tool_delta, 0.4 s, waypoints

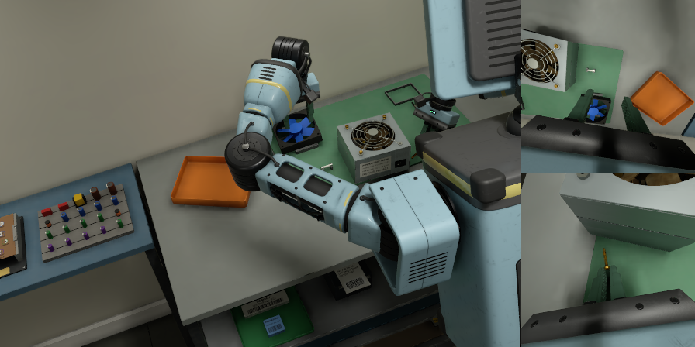R 307 1211 1232, -37 87 -33, -65 1 76, 8. L -32 1013 1166, 1 100 1, -97 1 -24, 52. Base. Camera 1235, -9 71 69, 99 13 0

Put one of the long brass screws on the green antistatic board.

R500500501500500500515 L500500500 B500500500
